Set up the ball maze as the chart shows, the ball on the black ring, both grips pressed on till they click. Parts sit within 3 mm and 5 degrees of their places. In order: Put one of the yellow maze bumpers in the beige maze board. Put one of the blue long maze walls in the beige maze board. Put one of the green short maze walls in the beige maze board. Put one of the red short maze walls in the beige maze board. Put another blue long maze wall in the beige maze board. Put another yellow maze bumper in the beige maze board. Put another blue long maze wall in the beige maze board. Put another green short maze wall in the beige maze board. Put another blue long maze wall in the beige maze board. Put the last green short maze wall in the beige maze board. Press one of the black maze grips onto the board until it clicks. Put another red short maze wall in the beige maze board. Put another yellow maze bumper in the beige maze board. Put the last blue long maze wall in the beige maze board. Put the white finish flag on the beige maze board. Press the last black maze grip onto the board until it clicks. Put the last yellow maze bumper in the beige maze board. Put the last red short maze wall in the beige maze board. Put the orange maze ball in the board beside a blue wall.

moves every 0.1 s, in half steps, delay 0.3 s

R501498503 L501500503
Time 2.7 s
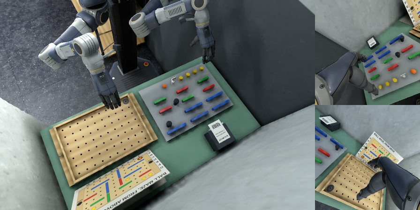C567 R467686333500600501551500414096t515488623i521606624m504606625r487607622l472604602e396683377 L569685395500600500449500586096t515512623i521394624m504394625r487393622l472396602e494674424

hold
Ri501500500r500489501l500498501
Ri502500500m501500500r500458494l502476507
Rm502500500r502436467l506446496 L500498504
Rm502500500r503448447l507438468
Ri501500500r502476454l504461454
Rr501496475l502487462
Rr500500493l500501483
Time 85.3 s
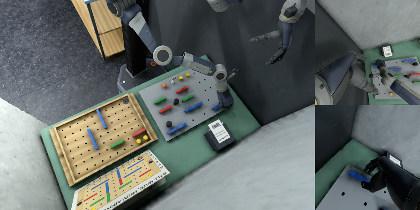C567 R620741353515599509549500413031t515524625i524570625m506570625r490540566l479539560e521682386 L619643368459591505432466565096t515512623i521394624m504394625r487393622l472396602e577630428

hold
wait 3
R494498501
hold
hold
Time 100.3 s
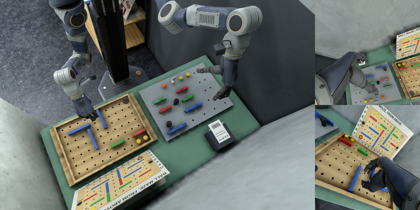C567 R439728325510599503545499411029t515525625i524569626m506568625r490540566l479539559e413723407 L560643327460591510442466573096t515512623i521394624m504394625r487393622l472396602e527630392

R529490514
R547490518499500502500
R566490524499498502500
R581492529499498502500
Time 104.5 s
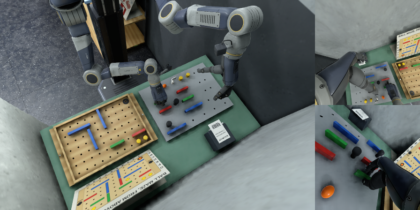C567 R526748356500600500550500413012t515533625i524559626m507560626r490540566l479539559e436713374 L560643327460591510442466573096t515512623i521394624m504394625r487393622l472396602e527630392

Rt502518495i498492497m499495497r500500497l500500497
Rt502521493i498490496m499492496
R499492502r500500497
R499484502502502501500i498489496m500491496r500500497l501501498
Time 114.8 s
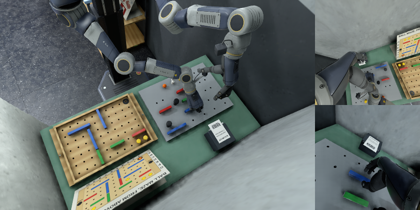C567 R577742347515598508549500413029t514525625i524569626m506569625r490540566l479539559e477686375 L561643327460591510442466573096t515512623i521394624m504394625r487393622l472396602e527630392

R496528500
R496530500t500506500i500493500m500495500
R497522501500500500500t500505500i500493500m500495500
R497512501t500505500i500493500m500495500
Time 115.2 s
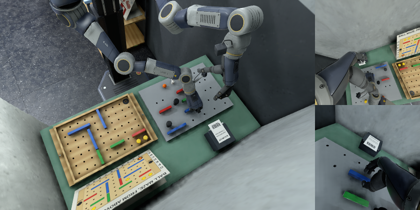C567 R577745347515598509549500413021t515529625i524564626m506565625r490540566l479539559e477686376 L561643327460591510442466573096t515512623i521394624m504394625r487393622l472396602e527630392

R497504501t500505500i500493500m500495500
Rt500500499i499498499m500494500
Rm500494500
Rt500508498i499493498m500498499
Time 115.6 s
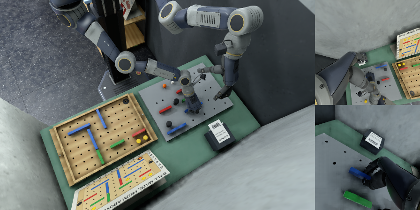C567 R577748347515598509549500413012t515532625i525558627m506560626r490540566l479539559e478686377 L561643327460591510442466573096t515512623i521394624m504394625r487393622l472396602e527630392

R496500503t501516496i499490498m500497497r500501498l500500498
R496498503t502523493i498488496m499494495r500500497l501500497
R496494503i497488495m499492495
R496486503i497487495r500500497l501501497
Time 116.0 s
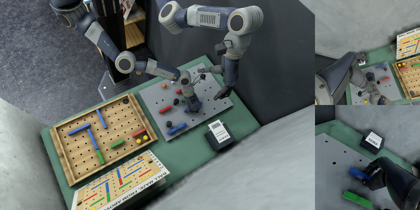C567 R577749347515599509549500413010t515533625i525557626m507558626r490540565l479539559e478686377 L561643327460591510442466573096t515512623i521394624m504394625r487393622l472396602e527630392

R494472499r500500497
R486462496m500492497l500500498
R468462487r500500497l500500498
R448468478
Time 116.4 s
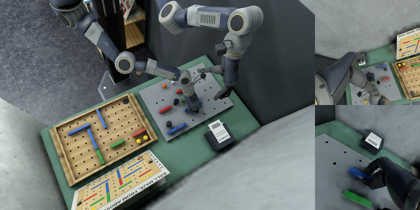C567 R577746347515599509549500413009t515534625i525557626m506558625r490540561l479540555e477687376 L561643327459591510442466573096t515512623i521394624m504394625r487393622l472396602e527630392

R429476469m499491496r500501497l500501498e436536459
R414482466e424538460
R403486467
R397490469t504521493r499501499l500501499
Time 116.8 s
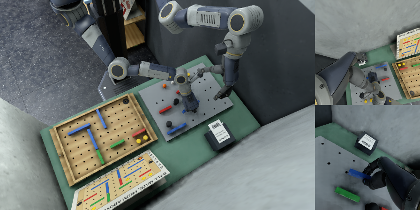C567 R567739342515598508549500413009t514534625i525556626m507558625r490540559l479540553e466693369 L561643327459591510442466574096t515512623i521394624m504394625r487393622l472396602e527630392

R394494472
R392496476
R392496480r500501499l500501499
R391498486e417536521
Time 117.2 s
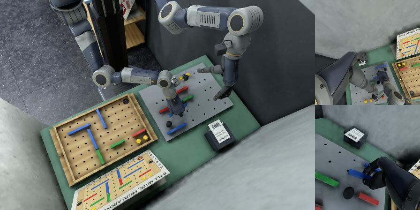C567 R545737335516598508549500413009t514534625i525556626m507558625r490542557l478541552e447703365 L560643327460591510442466573096t515512623i521394624m504394625r487393622l472396602e527630392

R391500493
R391502497
R391502502
R391502506501498503500t505521493r500501499
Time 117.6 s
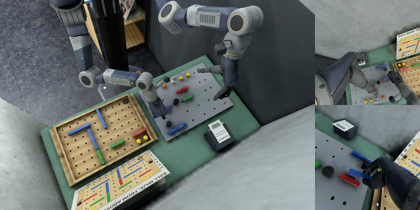C567 R521736332516598508549500413009t514534625i525556626m507558625r490542556l478542551e428713371 L560643327460591510442466573096t515512623i521394624m504394625r487393622l472396602e527630392

R390504512
R392504518
R395506521
R399506523
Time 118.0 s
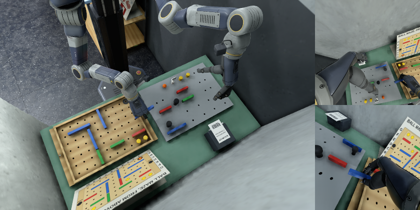C567 R498736333515598509549500413009t515534625i525556626m507558625r490543556l478542551e416721389 L560643327460591510442466573096t515512623i521394624m504394625r487393622l472396602e527630392

R416508524
R435512520
R460514514
R481514509
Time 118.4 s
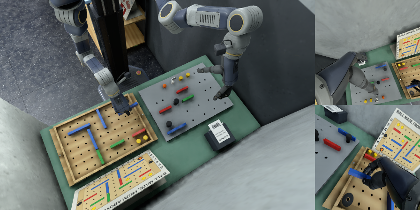C567 R476737337515598509549500413009t515534625i525556626m507558625r490543555l478542551e419724414 L560643327460591510442466573096t515512623i521394624m504394625r487393622l472396602e527630392

R492510503
R496506503
hold
hold
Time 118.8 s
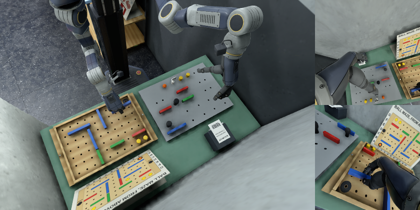C567 R471740339515598509550500413009t515534625i525556626m507558625r490543555l478542551e423723421 L560643327460591510442466573096t515512623i521394624m504394625r487393622l472396602e527630392

hold
hold
Rt506521492
hold
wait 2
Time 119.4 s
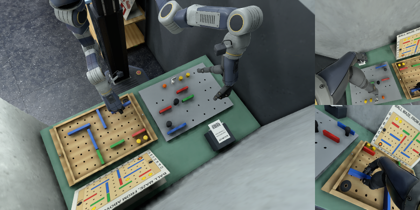C567 R471740339515599509550500413009t515534625i525556626m507558625r490543555l478542551e423723422 L560643327460591510442466573096t515512623i521394624m504394625r487393622l472396602e527630392

hold
R502500501
R504500502
hold
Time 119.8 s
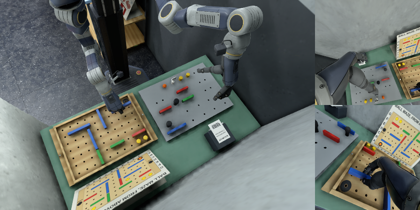C567 R471740339515599509550501413009t516534625i525557626m507558625r490543555l478542551e423723422 L560643327460591510442466573096t515512623i521394624m504394625r487393622l472396602e527630392

hold
hold
R499502502501506498500
R497508501502510496500
R497516501501508498500
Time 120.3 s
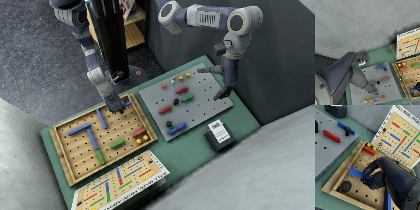C567 R471741339515599509550501413009t516534625i525557626m507558625r490543555l478542551e423723421 L560643327460591510442466573096t515512623i521394624m504394625r487393622l472396602e527630392

R499522502
R498520504
R499514502
R499512502
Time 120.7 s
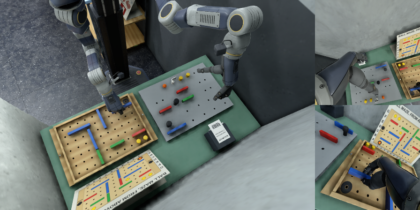C567 R471743339516598509545501411009t516534625i525557626m507558625r490543555l478542551e424722424 L560643327460591510441466573096t515512623i521394624m504394625r487393622l472396602e527630392

R499514502
R499510502
Rt504521493i496487495
hold
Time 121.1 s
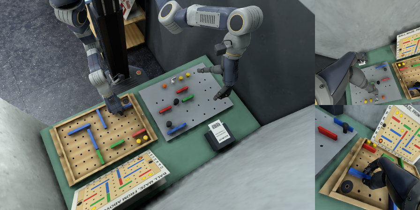C567 R471747339516598509545501411009t516534625i525557626m507558625r490543555l478542551e425722426 L560643327460591510442466573096t515512623i521394624m504394625r487393622l472396602e527630392

hold
R499502502t502511497i499493498m499496498
R499504502t501500500i501500500m500499500
Rt500499500i500501500m500502500
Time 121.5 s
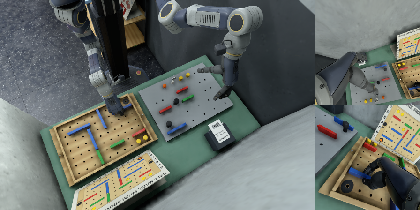C567 R471748339516598509545501411009t515534625i524557626m507558625r490543555l478542551e425722427 L560643327460591510442466573096t515512623i521394624m504394625r487393622l472396602e527630392

R499498502t500498500i500503500m500503500
R499492502t500497500i500504500m500504500
R501482503t500493499i501512500m500507500r500499502l500499501
R507466503t500492499i499511499m500508500r500498506l501497503
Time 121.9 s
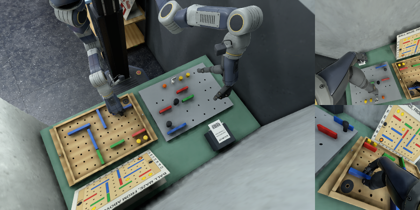C567 R471748339516598509545501411013t515531625i525559627m507560625r490543555l478542551e425722427 L560643327460591510441466573096t515512623i521394624m504394625r487393622l472396602e527630392

R517456506t500495500i499507499r500499504l501497504
R543456512499500502500t500498500r500497504l500499504
R569460517498498504500r500499505l500500503
R589468522498498504500t500501500i499499500l500500502
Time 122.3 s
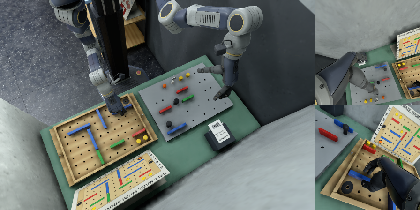C567 R473742339516598509545501411030t515524624i525570626m507568625r490541560l479540553e423723423 L560643327460591510442466573096t515512623i521394624m504394625r487393622l472396602e527630392

R601478525497498505500l501500502e470494371
R604484527496498505500r500500502e490482356
R604490527496500503500l500500502
R606492528498500504500
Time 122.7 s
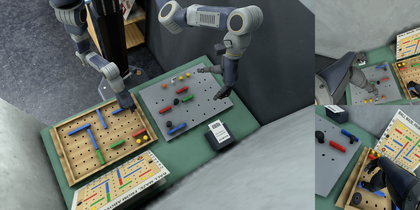C567 R491735344512599507546501411030t515525625i524569626m506569625r490540565l478539557e416723402 L560643327460591510441466573096t515512623i521394624m504394625r487393622l472396602e527630392

R607494526498498504500l500500502
R606496528496498503500
R605498530496498503500
R606498528498498504500e596452461
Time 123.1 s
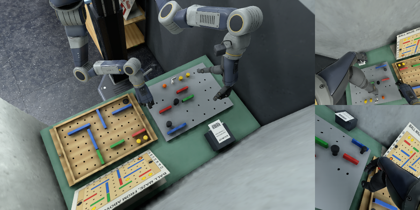C567 R514734349508600505547501412029t515525625i523569626m506569625r490540566l478539559e426716376 L560643327460591510441466573096t515512623i521394624m504394625r487393622l472396602e527630392

R606500528498498504500e599448474
R606504528496498503500e598448493
R604506527496498503500e598448508
R601510525498498504500
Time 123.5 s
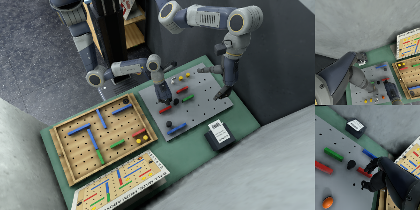C567 R538734354504600503548501412029t515525625i523569626m506569625r490540566l479540560e447705368 L560643327460591510441466573096t515512623i521394624m504394625r487393622l472396602e527630392

R597514524498498504500
R579518520
R557522516497500501500
R532524508
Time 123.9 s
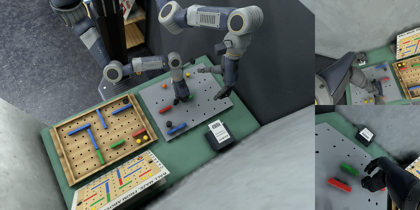C567 R560736360501600501549501413029t515525625i523569626m506569625r490540566l479540560e469694372 L561643327460591510441466573096t515512623i521394624m504394625r487393622l472396602e527630392

R512522503
R501514498
R496506498
hold
